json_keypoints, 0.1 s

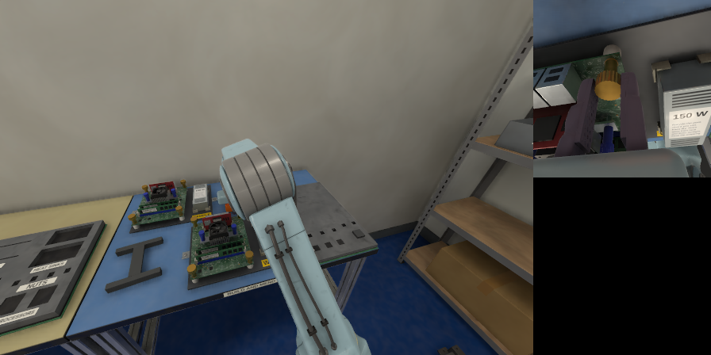R 575 99 46, 0 0 -100, -1 -100 0, 21. Camera 26 160 527, 82 -23 -53, -28 -96 0
{"arm": {"points": [575.3, 98.4, 166.4, 575.2, 119.6, 46.4, 574.8, 78.1, 46.3]}}

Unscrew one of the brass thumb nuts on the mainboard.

{"arm": {"points": [580.0, 99.8, 166.4, 573.0, 116.5, 46.4, 586.1, 83.8, 46.3]}}
